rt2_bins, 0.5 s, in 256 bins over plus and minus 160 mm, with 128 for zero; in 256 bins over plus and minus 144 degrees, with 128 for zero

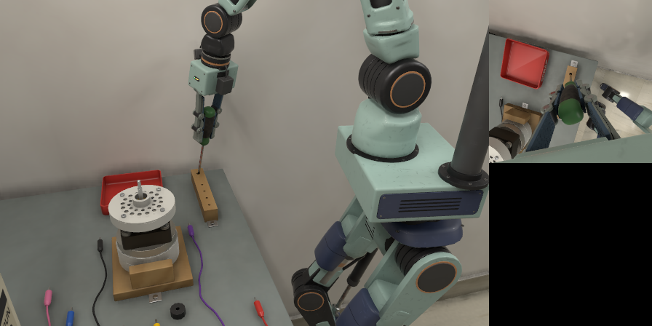R 412 -163 164, 18 -11 -98, -76 -65 -6, 26. Base. Camera 384 810 642, -6 -86 -51, -100 7 0

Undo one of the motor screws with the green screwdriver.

0 141 175 187 130 130 117 255 128 128 128
